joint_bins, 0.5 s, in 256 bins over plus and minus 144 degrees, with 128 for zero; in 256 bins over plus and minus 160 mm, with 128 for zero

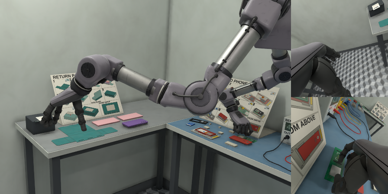R joints -26 29 89 45 -96 -148, 83 -432 13, -4 -6 -100, -83 56 0, 17, tips 15 25 109, 23 69 110, 5 44 74, -11 41 66, -27 38 59. L joints 22 23 86 23 -72 -2, 592 425 266, 0 0 -100, -100 0 0, 96, tips 15 12 123, 26 -105 124, 5 -106 125, -16 -106 122, -40 -102 103. Torso joints 730. Base. Camera 45 1195 607, 34 -91 -25, -93 -36 4

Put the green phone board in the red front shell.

129 128 126 128 128 127 45 128 128 128 128 128 128 128 128 128 128 128 128 128 128 128 128 128 128 128 128 128 255 128 128 128 128 128 128 128 128 128 128 128 128 128 128 128 128 128 128 128
